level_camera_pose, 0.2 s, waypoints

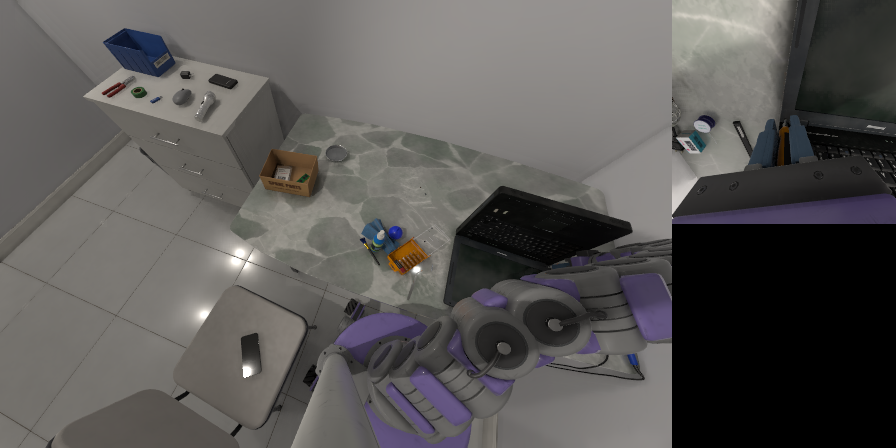R 751 736 201, 8 98 19, -100 7 6, 19. Base. Camera 796, 0 89 45, 100 0 0
R688684300508598519400507506019 B500500500

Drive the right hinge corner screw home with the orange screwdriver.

R689685300509597521405515473000
